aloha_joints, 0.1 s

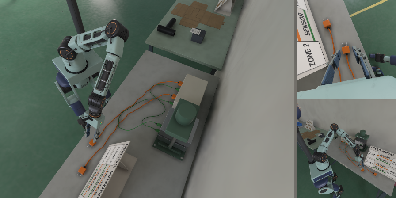R joints -41 58 -66 120 61 31 15, 467 -187 73, 11 -41 -91, -96 -26 0, 47. Torso joints 380. Base. Camera 923 -224 1071, -37 40 -84, 66 74 6
[-0.720, 1.006, -1.147, 2.097, 1.069, 0.539, 0.270, 0.34, 0.380, 0.000, 0.000, 0.000]

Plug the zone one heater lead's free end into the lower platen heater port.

[-0.716, 1.015, -1.141, 2.089, 1.072, 0.540, 0.277, 0.34, 0.380, 0.000, 0.000, 0.000]
